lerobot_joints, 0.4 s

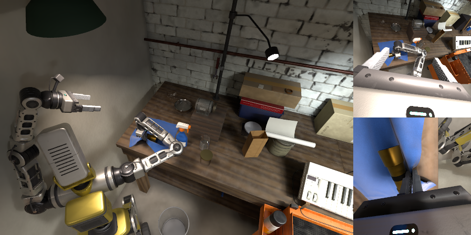R joints 86 84 -62 120 -78 111 -10, 322 -369 71, 1 -1 -100, -74 67 -1, 5. L joints 163 -11 -61 29 131 -89 17, 190 -170 575, 23 -81 -54, -93 -35 13, 110. Torso joints 306. Base. Camera -493 -307 1100, 65 -24 -72, -35 -94 -1
{"right_j1.pos": 86.3, "right_j2.pos": 84.2, "right_j3.pos": -61.7, "right_j4.pos": 120.2, "right_j5.pos": -78.3, "right_j6.pos": 111.3, "right_j7.pos": -9.8, "right_grip.pos": 4, "left_j1.pos": 162.7, "left_j2.pos": -10.5, "left_j3.pos": -61.3, "left_j4.pos": 28.7, "left_j5.pos": 131.0, "left_j6.pos": -88.7, "left_j7.pos": 16.9, "left_grip.pos": 100, "t1.pos": 306.4, "forward.pos": 0.0, "left.pos": 0.0, "turn_left.pos": 0.0}

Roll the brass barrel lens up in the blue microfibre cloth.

{"right_j1.pos": 92.4, "right_j2.pos": 79.3, "right_j3.pos": -67.1, "right_j4.pos": 106.3, "right_j5.pos": -86.1, "right_j6.pos": 112.8, "right_j7.pos": -20.5, "right_grip.pos": 4, "left_j1.pos": 162.6, "left_j2.pos": -10.4, "left_j3.pos": -61.3, "left_j4.pos": 29.0, "left_j5.pos": 131.0, "left_j6.pos": -88.7, "left_j7.pos": 17.0, "left_grip.pos": 100, "t1.pos": 306.7, "forward.pos": 0.0, "left.pos": 0.0, "turn_left.pos": 0.0}
